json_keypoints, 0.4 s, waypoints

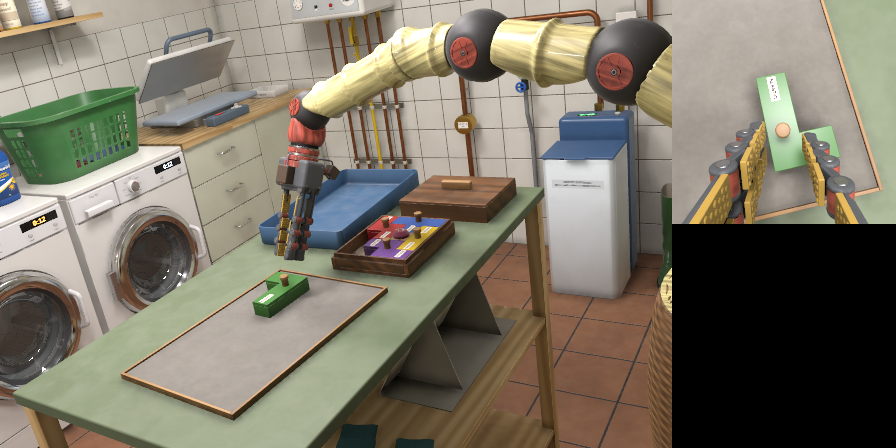R 870 141 110, 4 43 -90, 100 -7 1, 35. Camera -151 946 629, 69 -64 -35, -72 -68 -17
{"arm": {"points": [865.2, 89.2, 218.5, 842.9, 143.2, 110.2, 897.2, 139.2, 110.7]}}

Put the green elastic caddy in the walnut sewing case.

{"arm": {"points": [867.9, 110.9, 173.8, 845.6, 165.0, 65.5, 899.9, 160.9, 66.0]}}
